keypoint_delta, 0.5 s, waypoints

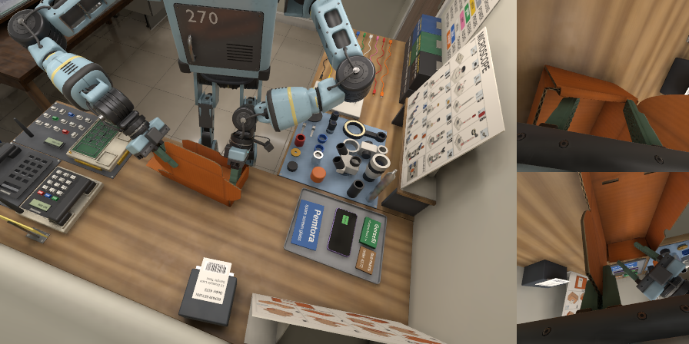R -198 664 441, 64 71 -31, 41 2 91, 3. L -26 754 436, -14 82 -55, -17 -57 -81, 63. Base. Camera 1612, 6 85 53, 100 -7 0

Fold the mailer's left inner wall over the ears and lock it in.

R499504502504502511499501503 L496513499501508508500500503 B500500500
